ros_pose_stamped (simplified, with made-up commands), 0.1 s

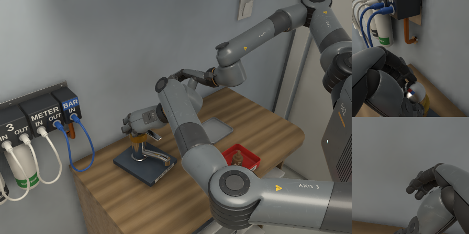R 571 -319 188, 58 21 -79, 61 -75 25, 67, tips 17 5 123, 27 88 125, 6 88 125, -16 88 121. L 665 -154 162, 30 -49 -82, -85 -52 0, 35, tips 17 -20 123, 26 -72 124, 6 -71 125, -13 -40 66. Base. Camera 435 595 796, 11 -78 -61, -99 -16 2
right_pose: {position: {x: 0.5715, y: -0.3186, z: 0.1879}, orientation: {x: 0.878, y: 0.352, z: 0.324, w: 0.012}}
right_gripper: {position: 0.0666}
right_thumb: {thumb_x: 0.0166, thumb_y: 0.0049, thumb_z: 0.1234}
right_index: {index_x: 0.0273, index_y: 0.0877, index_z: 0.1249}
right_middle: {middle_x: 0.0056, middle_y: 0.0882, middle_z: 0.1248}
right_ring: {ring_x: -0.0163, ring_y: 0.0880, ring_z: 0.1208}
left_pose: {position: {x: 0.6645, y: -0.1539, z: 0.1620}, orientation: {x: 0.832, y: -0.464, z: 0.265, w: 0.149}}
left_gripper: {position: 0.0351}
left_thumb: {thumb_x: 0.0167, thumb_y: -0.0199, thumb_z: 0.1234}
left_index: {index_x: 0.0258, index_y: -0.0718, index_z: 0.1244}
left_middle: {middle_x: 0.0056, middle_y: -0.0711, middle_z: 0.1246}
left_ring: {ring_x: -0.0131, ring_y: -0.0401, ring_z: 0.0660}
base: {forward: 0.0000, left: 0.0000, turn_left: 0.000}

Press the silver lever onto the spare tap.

right_pose: {position: {x: 0.5714, y: -0.3187, z: 0.1879}, orientation: {x: 0.878, y: 0.352, z: 0.324, w: 0.012}}
right_gripper: {position: 0.0662}
right_thumb: {thumb_x: 0.0166, thumb_y: 0.0043, thumb_z: 0.1233}
right_index: {index_x: 0.0277, index_y: 0.0875, index_z: 0.1249}
right_middle: {middle_x: 0.0056, middle_y: 0.0883, middle_z: 0.1248}
right_ring: {ring_x: -0.0159, ring_y: 0.0882, ring_z: 0.1208}
left_pose: {position: {x: 0.6649, y: -0.1538, z: 0.1624}, orientation: {x: 0.832, y: -0.464, z: 0.265, w: 0.148}}
left_gripper: {position: 0.0188}
left_thumb: {thumb_x: 0.0197, thumb_y: -0.0537, thumb_z: 0.1124}
left_index: {index_x: 0.0248, index_y: -0.0553, index_z: 0.1199}
left_middle: {middle_x: 0.0056, middle_y: -0.0547, middle_z: 0.1181}
left_ring: {ring_x: -0.0131, ring_y: -0.0400, ring_z: 0.0636}
